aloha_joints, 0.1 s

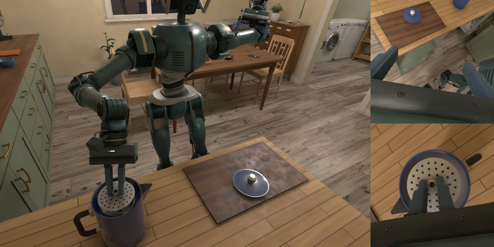R joints 64 57 -51 78 -126 77 38, 607 -470 185, 48 -20 -85, -40 -92 0, 17. L joints 90 96 -29 137 -45 80 15, 254 230 445, 49 -56 -67, -70 -71 9, 110. Torso joints 449. Base. Camera 991 -479 637, -73 39 -57, 46 89 3
[1.576, 1.681, -0.504, 2.386, -0.781, 1.391, 0.265, 1.00, 1.110, 1.000, -0.895, 1.364, -2.202, 1.347, 0.661, 0.15, 0.449, 0.000, 0.000, 0.000]

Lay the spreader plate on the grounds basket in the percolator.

[1.576, 1.682, -0.504, 2.386, -0.780, 1.391, 0.265, 1.00, 1.089, 1.000, -0.899, 1.363, -2.208, 1.324, 0.668, 0.00, 0.449, 0.000, 0.000, 0.000]
